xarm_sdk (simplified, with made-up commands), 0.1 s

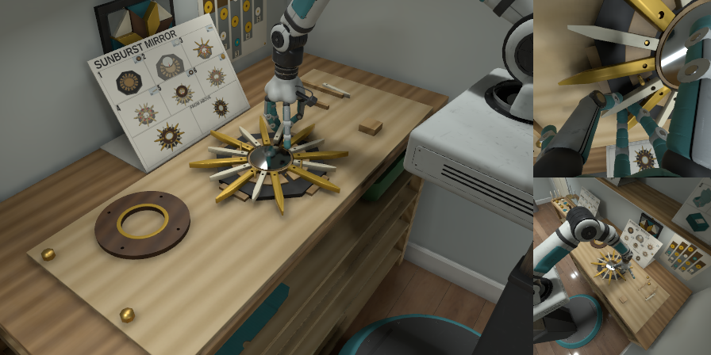R 625 -9 57, 3 2 -100, 87 50 4, 15, tips 0 -12 147, 113 -37 129, 10 14 149, -10 14 149, -113 -37 129. Base. Camera -102 817 743, 54 -57 -62, -72 -69 1
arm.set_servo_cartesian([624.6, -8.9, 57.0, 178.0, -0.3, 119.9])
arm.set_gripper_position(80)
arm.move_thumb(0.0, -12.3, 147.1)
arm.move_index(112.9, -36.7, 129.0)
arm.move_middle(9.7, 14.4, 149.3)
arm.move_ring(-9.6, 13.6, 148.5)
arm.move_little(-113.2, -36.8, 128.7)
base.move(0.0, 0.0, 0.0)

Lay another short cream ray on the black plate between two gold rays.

arm.set_servo_cartesian([624.1, -8.2, 50.1, 177.8, -0.3, 119.9])
arm.set_gripper_position(2)
arm.move_thumb(0.0, -9.8, 146.0)
arm.move_index(113.1, -36.9, 128.8)
arm.move_middle(8.4, 12.1, 147.7)
arm.move_ring(-8.8, 11.4, 147.6)
base.move(0.0, 0.1, 0.0)
